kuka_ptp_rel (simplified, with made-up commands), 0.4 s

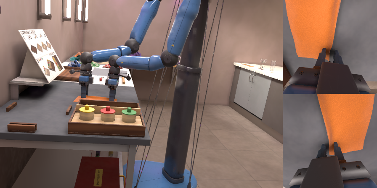R joints -13 17 65 0 -81 -141, 519 -116 863, 1 0 -100, 44 90 0, 28. L joints -42 6 80 0 -86 15, 368 -41 864, 0 0 -100, -45 -89 0, 28. Torso joints 840. Base. Camera 800 1308 1286, -40 -88 -26, -91 39 10

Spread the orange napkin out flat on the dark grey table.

R: PTP_REL {A1 -0.07, A2 -0.33, A3 0.71, A4 0.11, A5 -0.14, A6 0.06}
R: GRIP(20.9)
L: PTP_REL {A1 -0.09, A2 -0.13, A3 0.20, A4 -0.21, A5 -0.18, A6 0.11}
L: GRIP(23.7)
